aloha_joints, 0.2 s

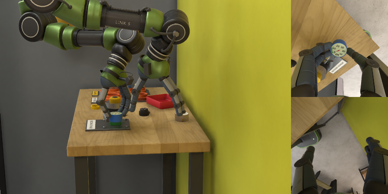R joints -16 42 39 18 -113 29, 617 -35 138, 6 1 -100, 98 -20 5, 126, tips 0 -75 146, 12 74 147, -12 74 147. L joints -9 5 86 36 -108 68, 452 105 79, 1 1 -100, -60 -80 -2, 34, tips 0 25 144, 12 -26 146, -12 -25 146. Torso joints 815. Base. Camera 911 -1303 481, -24 94 -23, 97 25 -1
[-0.152, 0.088, 1.500, 0.620, -1.884, 1.181, 0.27, 0.000, 0.025, 0.144, 0.012, -0.026, 0.146, -0.012, -0.025, 0.146, -0.279, 0.742, 0.678, 0.322, -1.978, 0.510, 1.00, 0.000, -0.075, 0.146, 0.012, 0.074, 0.147, -0.012, 0.074, 0.147, 0.815, 0.000, 0.000, 0.000]

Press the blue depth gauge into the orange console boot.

[-0.054, 0.015, 1.767, 0.676, -1.973, 1.356, 0.15, 0.000, 0.002, 0.135, 0.012, -0.006, 0.140, -0.012, -0.006, 0.140, -0.280, 0.742, 0.678, 0.321, -1.977, 0.511, 1.00, 0.000, -0.075, 0.146, 0.012, 0.074, 0.147, -0.012, 0.074, 0.147, 0.815, 0.000, 0.000, 0.000]
